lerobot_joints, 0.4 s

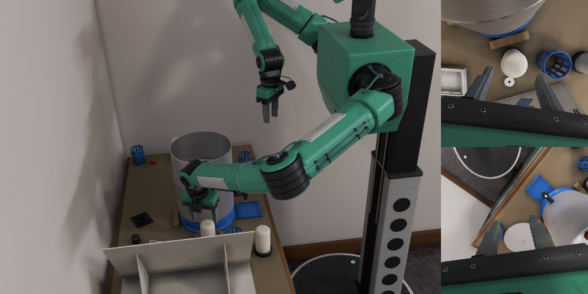R joints 127 20 -118 136 -74 57 144, 337 -59 386, 0 0 -100, 66 75 0, 45. L joints 78 37 -104 86 -87 64 112, 604 177 155, -9 -19 -98, -91 43 1, 67. Torso joints 814. Base. Camera 600 1412 1150, -5 -86 -51, -99 9 -6
{"right_j1.pos": 126.6, "right_j2.pos": 19.9, "right_j3.pos": -118.5, "right_j4.pos": 136.5, "right_j5.pos": -73.7, "right_j6.pos": 56.7, "right_j7.pos": 144.2, "right_grip.pos": 41, "left_j1.pos": 78.1, "left_j2.pos": 36.8, "left_j3.pos": -104.0, "left_j4.pos": 86.3, "left_j5.pos": -86.9, "left_j6.pos": 63.5, "left_j7.pos": 112.3, "left_grip.pos": 61, "t1.pos": 813.7, "forward.pos": 0.0, "left.pos": 0.0, "turn_left.pos": 0.0}

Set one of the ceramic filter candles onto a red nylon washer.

{"right_j1.pos": 126.6, "right_j2.pos": 19.9, "right_j3.pos": -118.5, "right_j4.pos": 136.5, "right_j5.pos": -73.7, "right_j6.pos": 56.8, "right_j7.pos": 144.2, "right_grip.pos": 41, "left_j1.pos": 77.2, "left_j2.pos": 36.4, "left_j3.pos": -104.2, "left_j4.pos": 85.8, "left_j5.pos": -87.6, "left_j6.pos": 62.6, "left_j7.pos": 112.4, "left_grip.pos": 61, "t1.pos": 813.6, "forward.pos": 0.0, "left.pos": 0.0, "turn_left.pos": 0.0}
